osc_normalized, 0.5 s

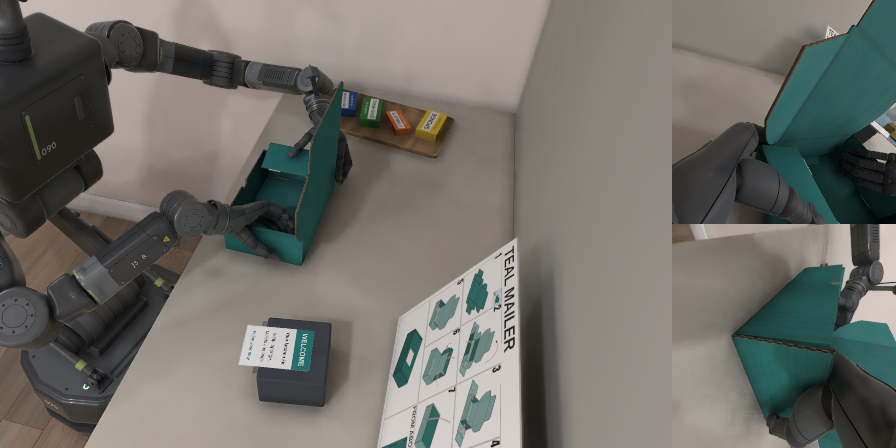R 558 64 828, 75 12 -65, -21 98 -6, 38, tips 15 21 124, 21 77 125, 4 72 125, -12 72 121, -28 75 109. L 524 288 865, -3 -89 -46, -100 -1 9, 96, tips 30 10 122, 21 -107 124, 4 -106 125, -12 -107 121, -28 -104 102. Base. Camera 978 -587 1674, -29 64 -71, 89 45 4

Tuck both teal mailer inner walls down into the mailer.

[0.000, 0.001, -0.007, 0.000, 0.000, 0.000, 0.14, -0.002, -0.002, 0.006, 0.000, -0.017, 0.008, 0.000, 0.000, 0.000, 0.000, 0.000, 0.000, 0.000, 0.000, 0.000, -0.004, 0.000, 0.002, 0.000, 0.000, 0.000, -1.00, 0.000, 0.000, 0.000, 0.006, 0.007, -0.002, 0.000, 0.000, 0.000, 0.000, 0.000, 0.000, 0.000, 0.000, 0.000, 0.000, 0.000, 0.000]
